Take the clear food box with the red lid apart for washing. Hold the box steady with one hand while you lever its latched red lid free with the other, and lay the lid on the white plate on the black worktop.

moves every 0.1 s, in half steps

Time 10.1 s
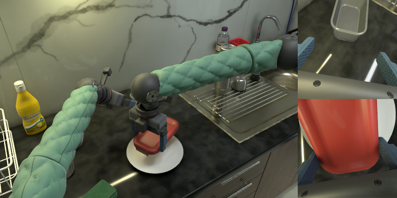C535 R497650395501600502582500442097e616589436 L475644453547562563581500441110e452599292

R496536479
R501530492
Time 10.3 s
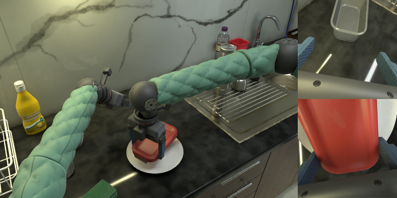C535 R496654392501600502581500442097e615591435 L475644453547562563581500441110e452599292

R503516499 L503496499
hold
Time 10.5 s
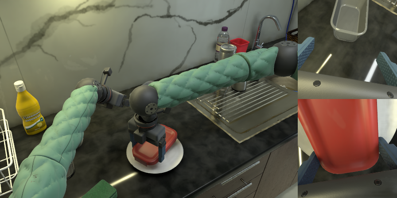C535 R496657392501600502581500442097e615593435 L475645454547562563581500441110e452599292

hold
hold
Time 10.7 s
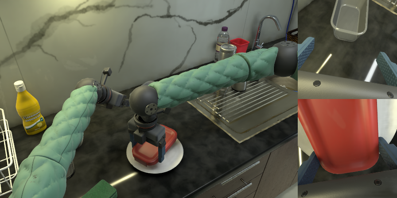C535 R496657392501600502582500442097e615593435 L475644453547562563581500441110e452599292

R503496499
hold
R504494500
L504498502
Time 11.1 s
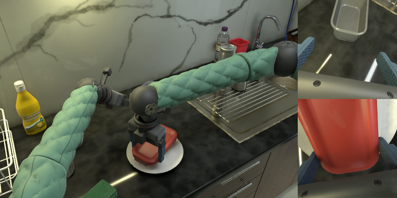C535 R496656392501600502581500442097e615593435 L475645454547562563581500441110e452599292

R505494498
hold
